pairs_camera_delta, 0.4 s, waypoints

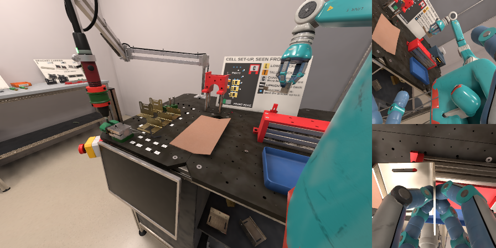R 370 -148 462, -13 94 31, 39 34 -86, 0, tips 0 -5 122, 7 0 122, 0 7 122, -6 0 123. L -331 -53 -17, 70 -34 63, -18 -94 -30, 97, tips 0 56 124, 96 0 109, 0 -54 124, -96 0 109. Base. Head -46 28. Camera 1118, 0 -89 -46

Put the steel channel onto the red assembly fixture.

R: position x=-84 y=+9 z=-59 rotation rx=-10.5 ry=+0.6 rz=+8.6 thumb thumb_x=+0 thumb_y=+28 thumb_z=-25 index index_x=-36 index_y=+0 index_z=-40 middle middle_x=-1 middle_y=-38 middle_z=-41 ring ring_x=+39 ring_y=+0 ring_z=-45 | L: position x=+11 y=-5 z=+10 rotation rx=-8.7 ry=+4.3 rz=-8.1 grip=-16 thumb thumb_x=+0 thumb_y=-7 thumb_z=+0 index index_x=+0 index_y=+0 index_z=+0 middle middle_x=+0 middle_y=+10 middle_z=-1 ring ring_x=+0 ring_y=+0 ring_z=+0 | base forward=+0 left=+0 turn_left=+0.0
